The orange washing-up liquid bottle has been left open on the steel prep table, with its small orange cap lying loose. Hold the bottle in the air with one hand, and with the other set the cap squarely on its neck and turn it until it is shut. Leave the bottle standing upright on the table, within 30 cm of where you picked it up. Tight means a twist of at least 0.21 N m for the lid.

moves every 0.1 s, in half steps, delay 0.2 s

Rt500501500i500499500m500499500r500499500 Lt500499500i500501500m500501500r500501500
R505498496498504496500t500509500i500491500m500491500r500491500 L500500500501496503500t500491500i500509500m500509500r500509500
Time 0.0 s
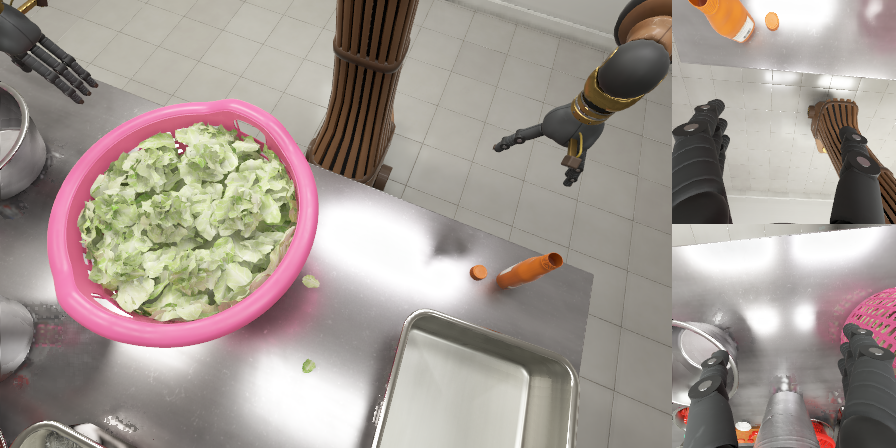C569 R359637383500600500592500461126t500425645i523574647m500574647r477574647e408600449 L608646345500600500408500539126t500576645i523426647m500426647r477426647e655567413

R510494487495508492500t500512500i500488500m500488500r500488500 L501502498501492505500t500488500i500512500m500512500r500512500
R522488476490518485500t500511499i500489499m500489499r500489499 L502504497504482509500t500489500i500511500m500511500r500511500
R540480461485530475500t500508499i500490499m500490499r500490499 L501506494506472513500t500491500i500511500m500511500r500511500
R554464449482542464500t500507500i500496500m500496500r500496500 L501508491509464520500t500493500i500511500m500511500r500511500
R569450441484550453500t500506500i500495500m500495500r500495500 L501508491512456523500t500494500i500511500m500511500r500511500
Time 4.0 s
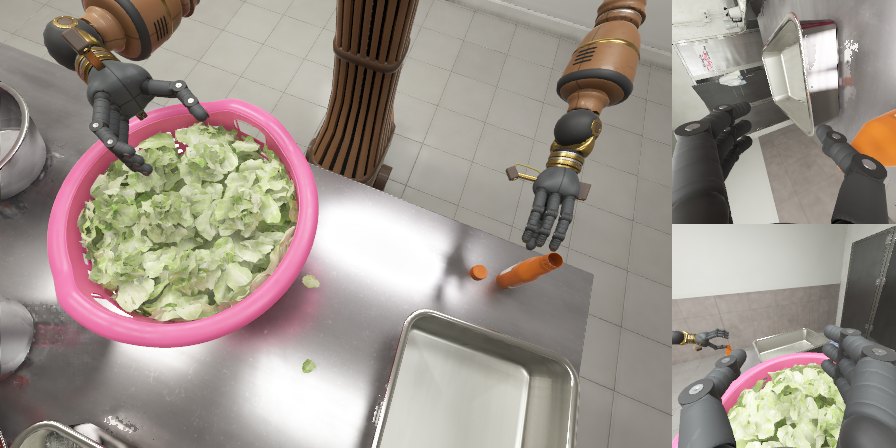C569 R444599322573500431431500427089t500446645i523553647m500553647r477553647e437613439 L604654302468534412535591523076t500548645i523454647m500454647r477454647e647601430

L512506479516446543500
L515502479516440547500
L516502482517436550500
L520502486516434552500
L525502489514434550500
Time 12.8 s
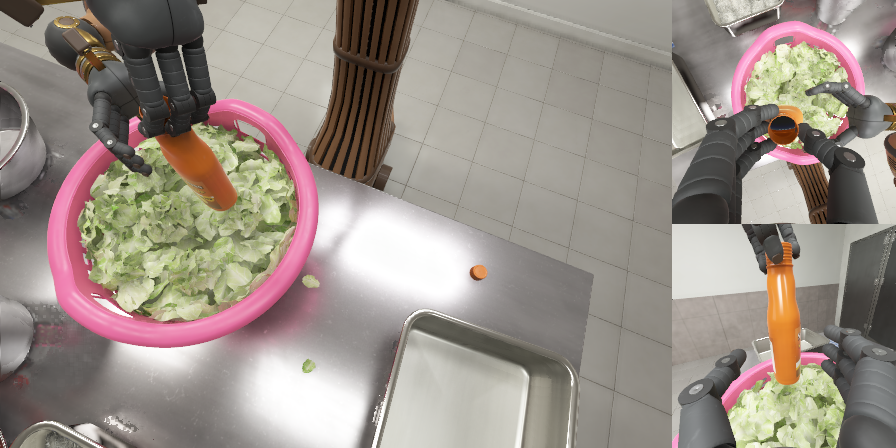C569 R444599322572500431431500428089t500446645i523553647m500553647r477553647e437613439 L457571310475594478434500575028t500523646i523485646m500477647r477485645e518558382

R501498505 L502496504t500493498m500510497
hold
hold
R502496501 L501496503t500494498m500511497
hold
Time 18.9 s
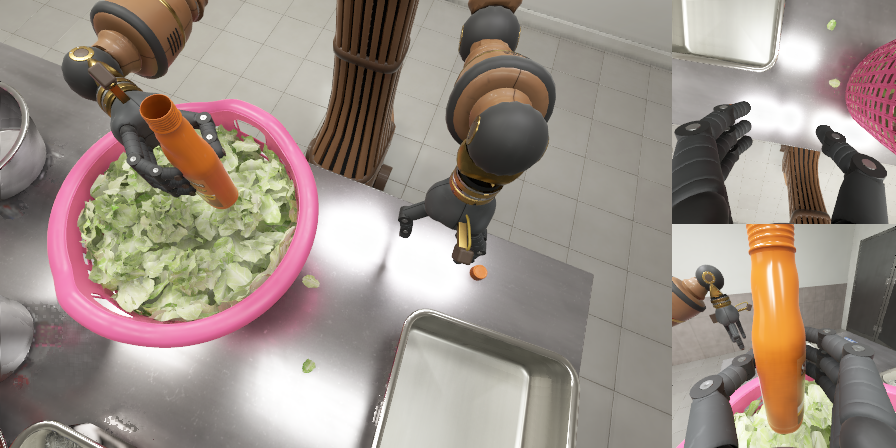C569 R456599310575500434434500425042t500466644i523527646m500526646r477526646e442604429 L548632296496599487403499523075t500547645i523454647m500454646r477454647e572606380

L603578511510476499500
L602578513508478498500
L602578513508480498500
L599576514507484500500
L592568511505488499500
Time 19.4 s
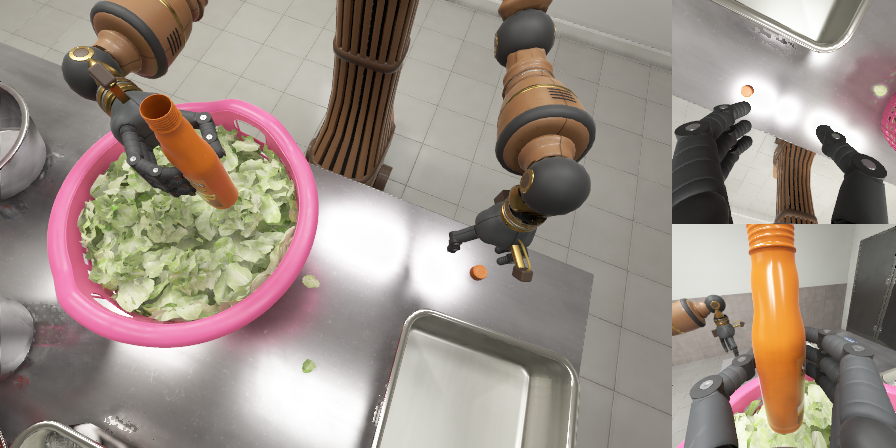C569 R456599310575500434434500425042t500466644i523527646m500526646r477526646e442604429 L576654299499600495400499500075t500547645i523454647m500454646r477454647e590610385

L576558509503492499500
L560544509
L545532506498498499500
L527520505
L514510504
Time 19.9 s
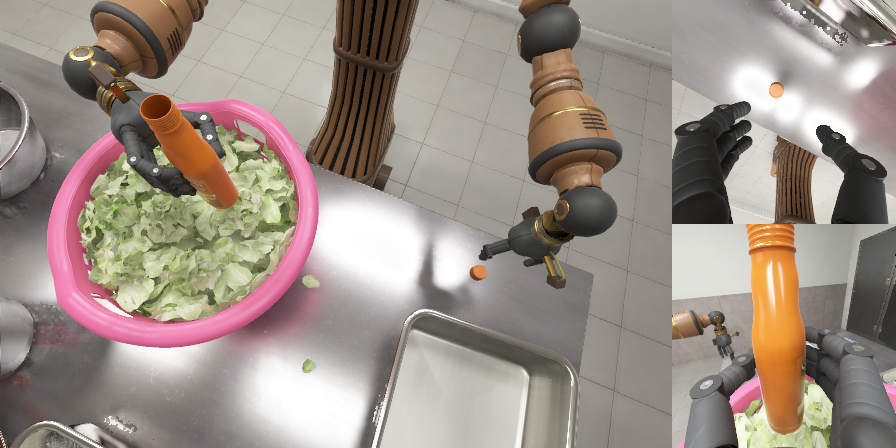C569 R456599310575500434434500425042t500466644i523527646m500526646r477526646e442604429 L599672301499600500401500490075t500547645i523454647m500454646r477454647e601609387

hold
L502498501
hold
hold
L501500503
R499496502e498502499 L501504503e498506499
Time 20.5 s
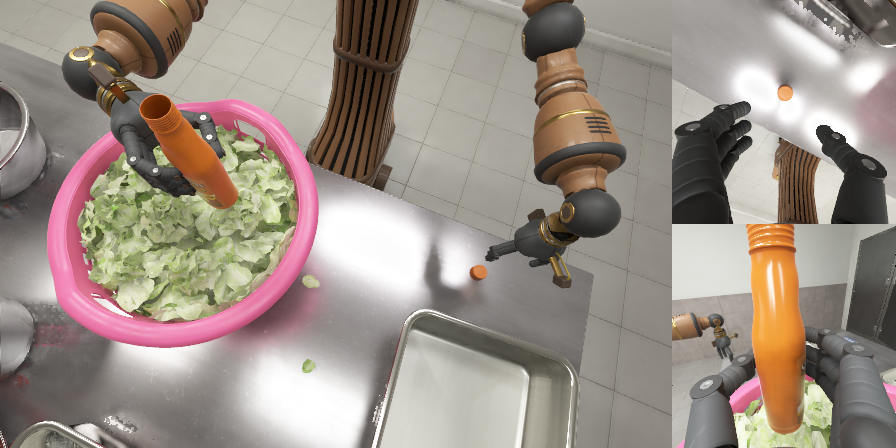C569 R456599310575500434434500425042t500466644i523527646m500526646r477526646e442604429 L603675302500600500401500489075t500547645i523454647m500454646r477454647e602608387

Re499510497 L499512502e497512498
Re499518497 L500518500e498520496
R502496501e499522497 L500522500e499526497
R502494501e499526495 L502526501e500530500
Re499528495 L501532503e500536500
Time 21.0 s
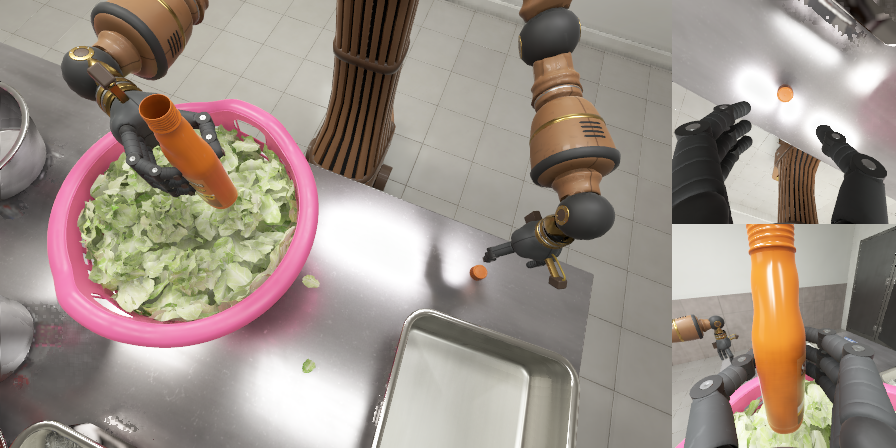C569 R455600310575500434434500425042t500466644i523527646m500526646r477526646e442606429 L603679302500600500401500489075t500547645i523454647m500454646r477454647e602611387

Re499530495 L501536503e498538499
Re497530493 L499538502500500500500e497538498
Re497530493 L500540500e497538498
Re497530493 L500540500e498540499
Re497528493 L502538501e500540500
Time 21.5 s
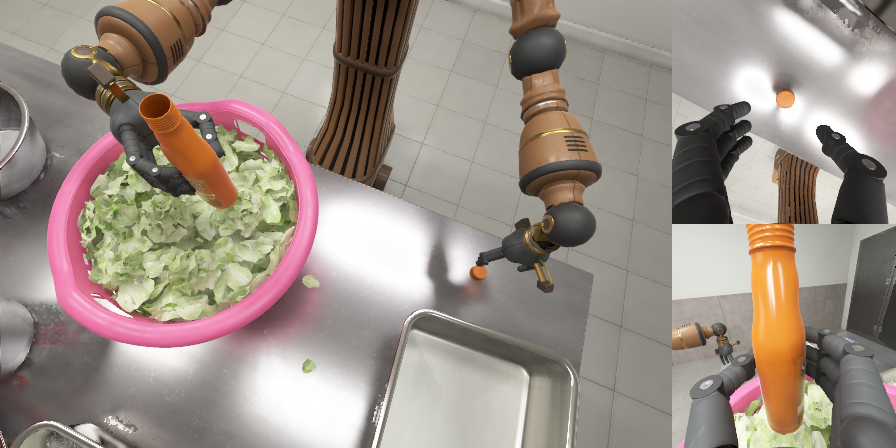C569 R456599310575500434434500425042t500466644i523527646m500526646r477526646e442614428 L603689302500600500401500489075t500547645i523454647m500454646r477454647e602620387

Re497526493 L501536503e500540500
R501496503e497526493 L501532503e500538500
R501498503e497526493 L500530500e501538498
Re497520493 L500524500e501532498
Re499514495 L502518501e500522500
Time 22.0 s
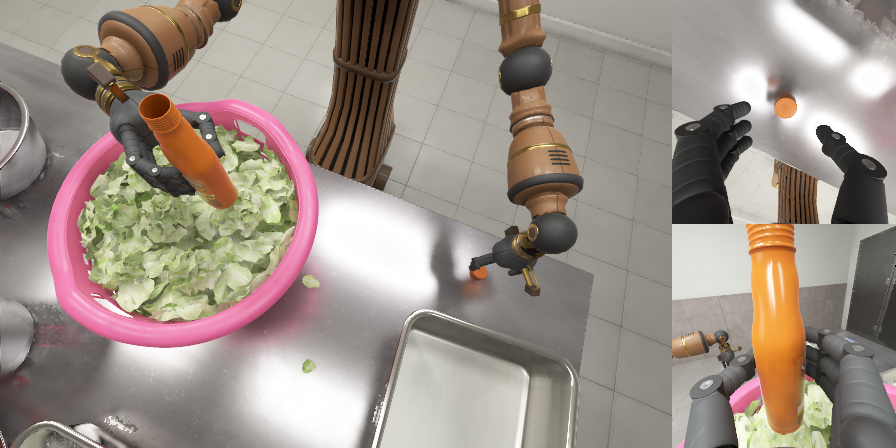C569 R456599310575500434434500425042t500466644i523527646m500526646r477526646e441622426 L603699302500600500401500489075t500547645i523454647m500454646r477454647e602631387

L501512503e500514500
L501508503e498508499
hold
hold
hold
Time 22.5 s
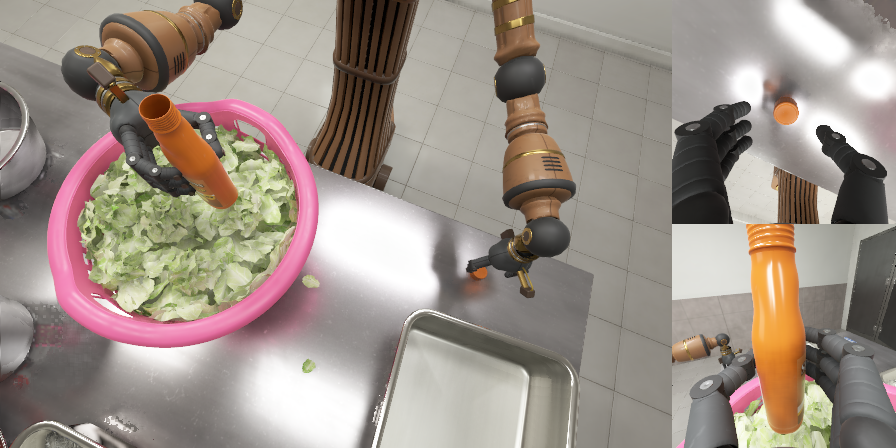C569 R456599310575500434434500425042t500466644i523527646m500526646r477526646e441626425 L603703302500600500401500489075t500547645i523454647m500454646r477454647e602636387

L499508502t500496500i500504500m500505500r500504500
L500518500t500495500i500505500r500505500
L500530500t500495500i500505500m500505500r500505500
L500540500t500495500i500505500m500505500r500505500
L500540500t500495500i500505500m500505500r500505500
L500530500t500495500i500505500m500505500r500505500
